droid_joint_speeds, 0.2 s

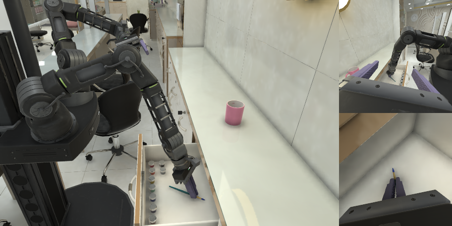R joints -25 73 -40 98 74 3 150, 585 -247 16, 33 -20 -92, -53 -85 0, 7. L joints -41 -35 -59 137 30 60 57, 355 146 484, 29 -92 -26, -94 -21 -28, 110. Torso joints 582. Camera 423 -900 779, 8 87 -50, 100 -9 0

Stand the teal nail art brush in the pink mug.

[0.01, -0.02, 0.02, 0.01, 0.00, -0.02, -0.01, 0.99, 0.00, 0.00, 0.00, 0.00, 0.00, 0.00, 0.00, 0.00, 0.000]
